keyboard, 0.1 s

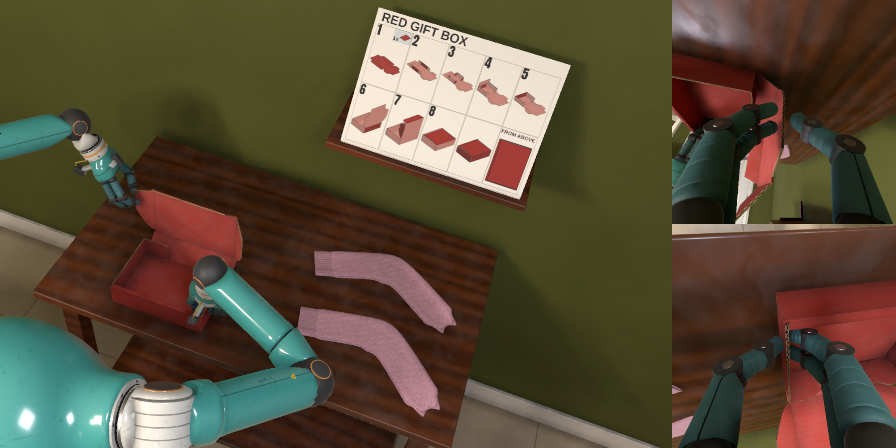R -116 1408 956, -6 96 28, -94 -14 31, 0, tips 0 -7 145, 12 7 146, -12 7 147. L -325 1316 1201, 48 87 -6, 10 1 100, 13, tips 0 16 145, 12 -15 146, -12 -14 147. Base. Camera 1455, 10 74 66, 99 -13 0

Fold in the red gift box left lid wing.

L> d4 s1 q2
